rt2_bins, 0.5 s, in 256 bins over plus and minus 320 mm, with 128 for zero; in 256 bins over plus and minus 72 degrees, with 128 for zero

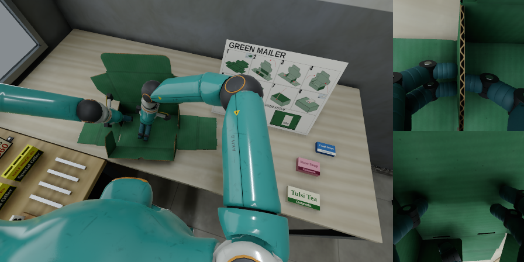R 465 83 20, -4 32 -95, -100 -2 3, 78, tips 0 -45 145, 12 54 145, -12 46 147. L 496 191 17, 44 -1 -90, 0 -100 1, 0, tips 0 8 127, 12 -8 130, -12 -7 131. Base. Camera 99 -154 706, 47 3 -88, 8 -100 1

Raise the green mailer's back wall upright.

0 125 122 165 132 128 128 160 128 135 127 128 123 128 128 123 127 128 128 128 128 128 128 255 128 128 128 128 128 128 128 128 128 128 128 128
